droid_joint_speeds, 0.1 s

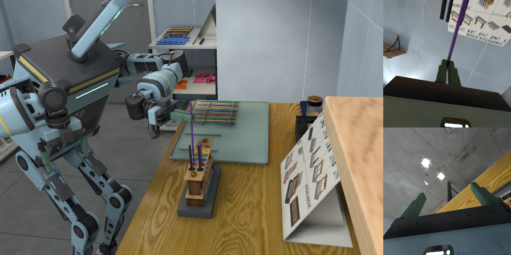R joints 140 74 -86 129 -73 103 -108, 379 -329 233, 0 0 -100, 25 97 0, 110. L joints 131 3 -101 94 7 -89 101, 652 -62 314, 100 0 1, 0 100 0, 6. Torso joints 322. Base. Camera 1217 -954 804, -48 76 -45, 86 51 -5

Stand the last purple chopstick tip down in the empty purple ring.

[0.00, 0.00, 0.00, 0.00, 0.00, 0.00, 0.00, 0.00, -0.11, -0.01, -0.05, -0.01, -0.11, -0.02, 0.06, 1.00, 0.000, 0.000, 0.000, 0.00]
